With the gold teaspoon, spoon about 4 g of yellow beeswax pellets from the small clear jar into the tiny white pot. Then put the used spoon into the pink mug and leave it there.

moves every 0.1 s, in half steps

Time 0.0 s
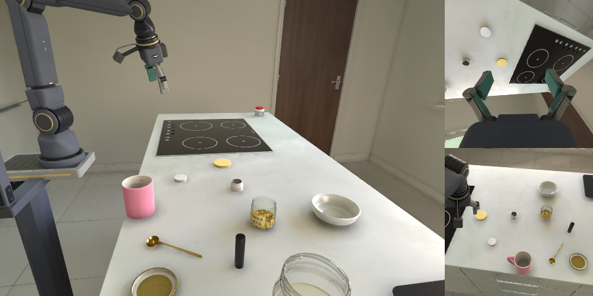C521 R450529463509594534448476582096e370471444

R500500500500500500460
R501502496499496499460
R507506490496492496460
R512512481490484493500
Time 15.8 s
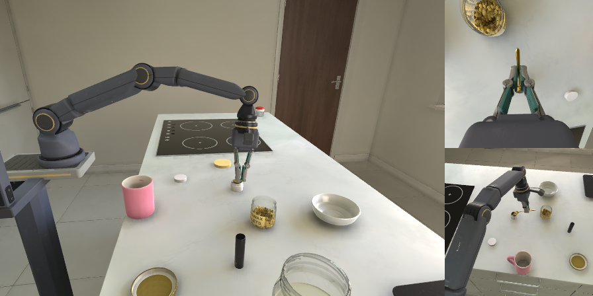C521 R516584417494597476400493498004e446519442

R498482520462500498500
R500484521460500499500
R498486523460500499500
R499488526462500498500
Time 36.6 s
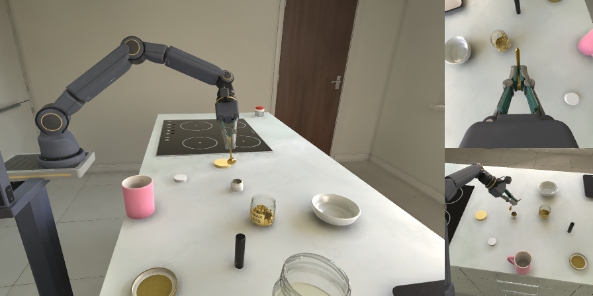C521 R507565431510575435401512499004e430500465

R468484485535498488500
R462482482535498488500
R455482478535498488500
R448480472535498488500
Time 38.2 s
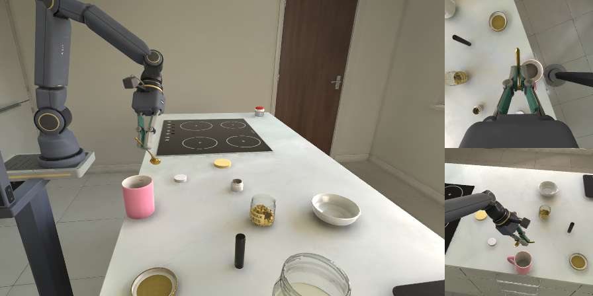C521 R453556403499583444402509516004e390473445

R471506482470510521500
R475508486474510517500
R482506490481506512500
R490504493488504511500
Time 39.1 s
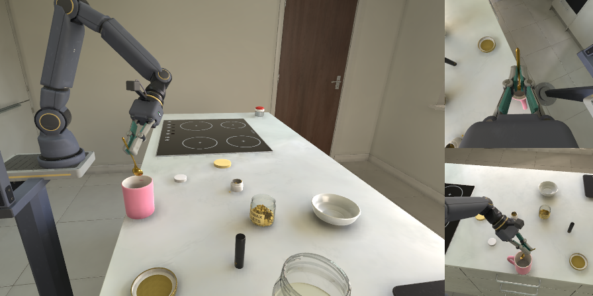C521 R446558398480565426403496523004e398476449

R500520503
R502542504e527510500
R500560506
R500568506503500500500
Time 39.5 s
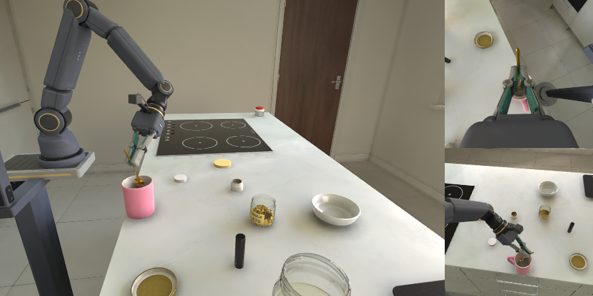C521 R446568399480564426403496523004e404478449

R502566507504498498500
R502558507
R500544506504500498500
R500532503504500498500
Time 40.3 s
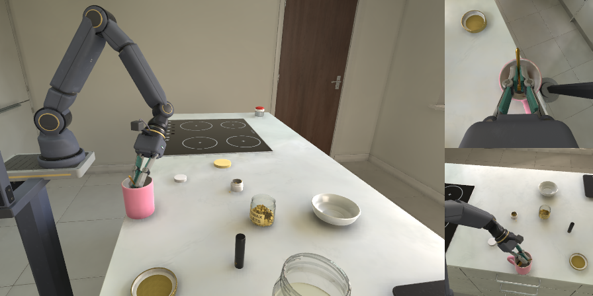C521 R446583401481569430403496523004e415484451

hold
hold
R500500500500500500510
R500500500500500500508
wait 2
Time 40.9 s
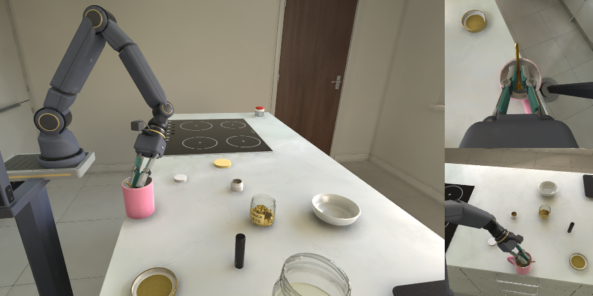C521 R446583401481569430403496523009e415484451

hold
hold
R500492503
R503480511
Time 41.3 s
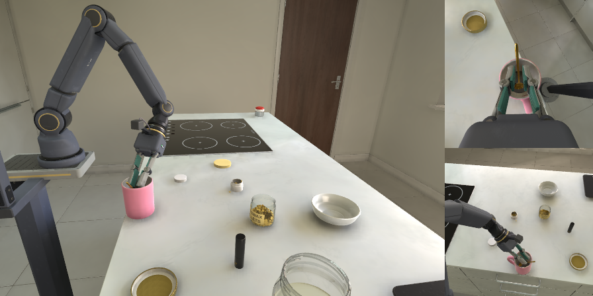C521 R446582401481569430403496523014e414483451

R505468518
R505462521
R505458521504498496500
R505456515512496489500
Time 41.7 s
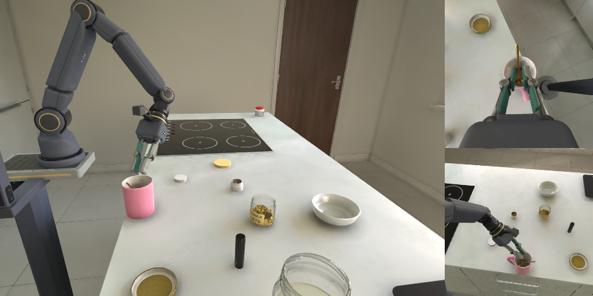C521 R448573406484571431402498521014e407480451

R503454511521496486500
R505454510525496482500
R505452510526494480540
R503450508526494480540
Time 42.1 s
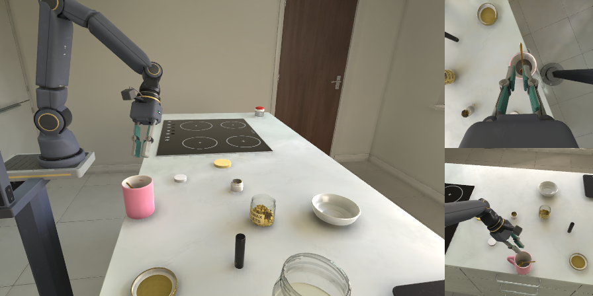C521 R449564408495582443402507518014e391473445

R502450507527496479540
R503452505527496479540
R503456505526494480540
R503458505522494482540
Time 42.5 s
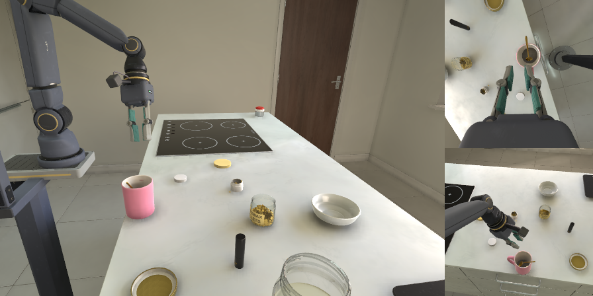C521 R449552409513592463403520517026e375471441

R503466503519496485540
R501476501514498491540
R501488501507498495500
R501496501503500497500
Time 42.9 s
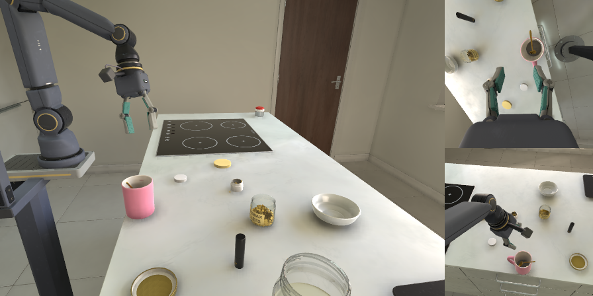C521 R450547410520594472405525517061e369471440

hold
R500500500500500500500
hold
hold
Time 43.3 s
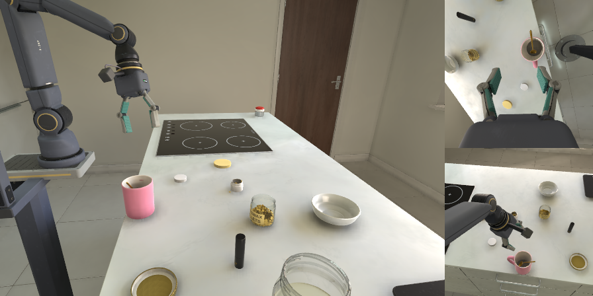C521 R450547410520594472405526517070e368471440

hold
hold
hold
hold
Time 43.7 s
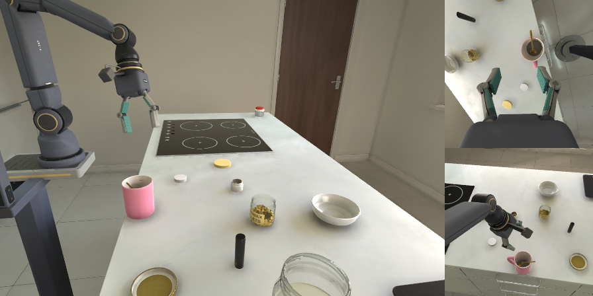C521 R450547410520594472405526517070e368471440

hold
hold
hold
hold
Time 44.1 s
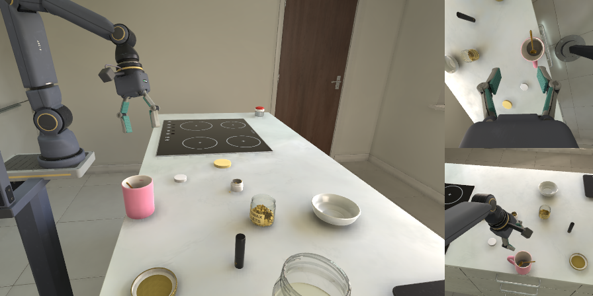C521 R450547410520594472405526517070e368471440

done
